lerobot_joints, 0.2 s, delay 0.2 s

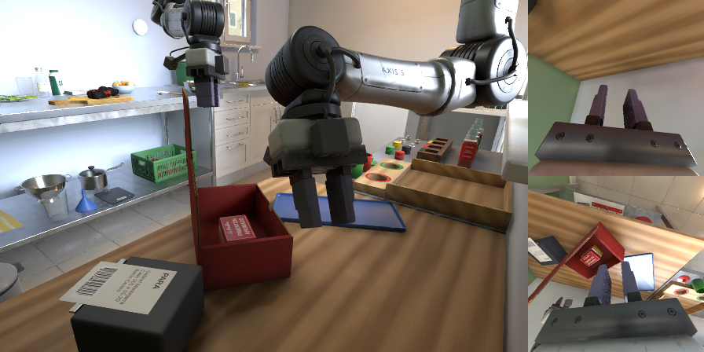R joints -1 55 -55 136 25 -76 -46, 220 -206 254, 12 17 -98, -91 -37 -18, 20. L joints 2 9 -28 98 -23 -91 -100, 424 194 188, 32 42 -85, -80 60 0, 28. Torso joints 644. Camera 706 319 346, -75 -56 -36, -61 79 3
{"right_j1.pos": -0.5, "right_j2.pos": 54.9, "right_j3.pos": -54.7, "right_j4.pos": 136.4, "right_j5.pos": 25.1, "right_j6.pos": -75.5, "right_j7.pos": -46.0, "right_grip.pos": 21, "left_j1.pos": 2.2, "left_j2.pos": 8.7, "left_j3.pos": -28.3, "left_j4.pos": 98.3, "left_j5.pos": -23.0, "left_j6.pos": -91.2, "left_j7.pos": -100.1, "left_grip.pos": 30, "t1.pos": 644.4}

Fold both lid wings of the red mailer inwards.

{"right_j1.pos": -6.4, "right_j2.pos": 48.4, "right_j3.pos": -41.1, "right_j4.pos": 132.0, "right_j5.pos": 28.5, "right_j6.pos": -79.0, "right_j7.pos": -16.7, "right_grip.pos": 21, "left_j1.pos": 2.2, "left_j2.pos": 8.7, "left_j3.pos": -28.3, "left_j4.pos": 98.4, "left_j5.pos": -23.0, "left_j6.pos": -91.2, "left_j7.pos": -100.1, "left_grip.pos": 23, "t1.pos": 644.2}
